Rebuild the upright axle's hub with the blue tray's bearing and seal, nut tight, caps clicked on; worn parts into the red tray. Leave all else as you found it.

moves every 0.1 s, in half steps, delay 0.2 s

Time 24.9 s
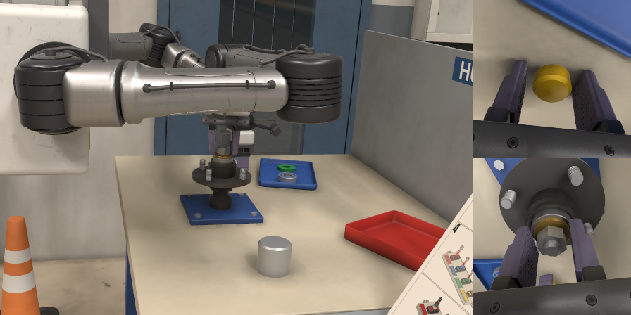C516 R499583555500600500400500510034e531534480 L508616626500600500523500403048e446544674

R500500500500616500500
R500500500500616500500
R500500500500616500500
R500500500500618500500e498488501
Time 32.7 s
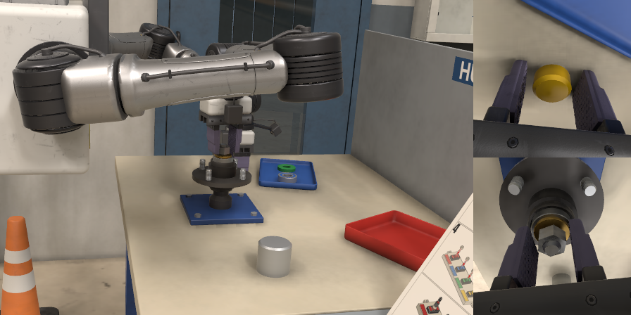C516 R499583555500600500598500522034e530527480 L508616626500600500523500403048e446544674

R500500500500616500500
R500500500501616502500e497484499
R500500500501616502500
R500500500500616500500
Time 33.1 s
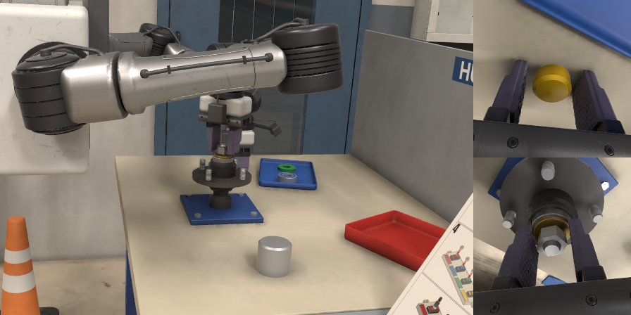C516 R499583555500600500580500440034e529524480 L508616626500600500523500403048e446544674

R500500500500616500500e495482503
R500500500500618500500
R500500500500608500466
R500500500500568500500
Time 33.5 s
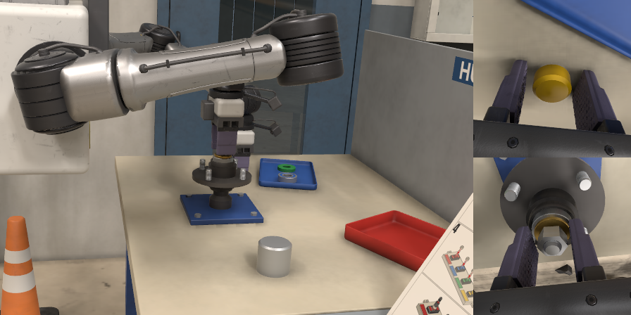C516 R499583555500600500516500401034e529521480 L508616626500600500523500403048e446544674

hold
R500500500500504500500
hold
hold
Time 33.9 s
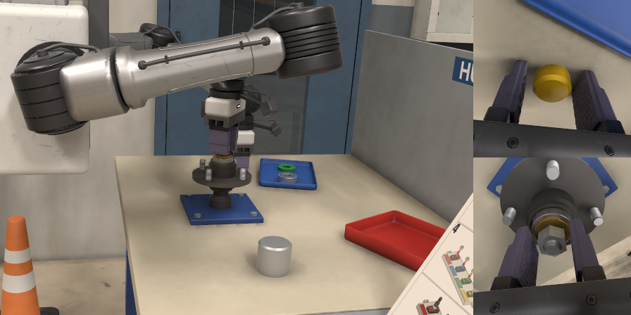C516 R499583555500600500465500407025e528519481 L508616626500600500523500403048e446544674

R500500500500492500500
R500500500500452500500
R500498500500408500500e504510495
R500498500500386500500
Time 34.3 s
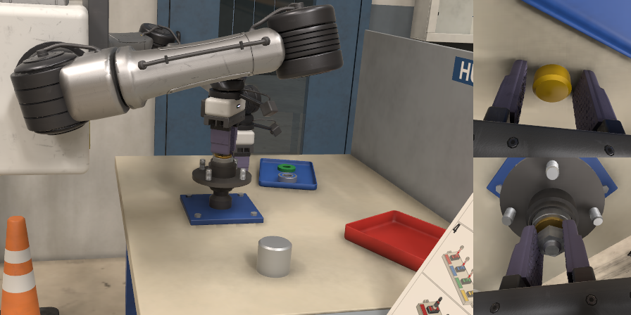C516 R499583555500600500466500406023e528519481 L508616626500600500523500403048e446544674

R500498500500384500500
R500498500500384500500e503512498
R500498500500382500500
R500498500500382500500
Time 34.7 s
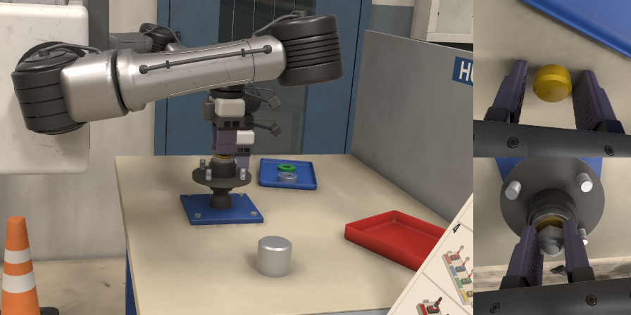C516 R499583555500600500550500414023e529523480 L508616626500600500523500403048e446544674

R500498500500384500500
R500498500500384500500e502510499
R500498500500384500500
R500498500500384500500
